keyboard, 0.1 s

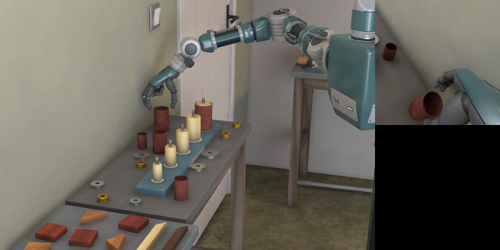R -92 663 2041, 0 100 0, -99 0 -15, 63, tips 15 7 124, 24 85 125, 6 86 125, -10 40 66, -21 39 60. Base. Camera 752, 0 34 94, 100 0 0

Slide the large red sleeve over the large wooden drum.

> f4 x8 thumb 0 2 0 index 0 -1 0 middle 0 -2 0
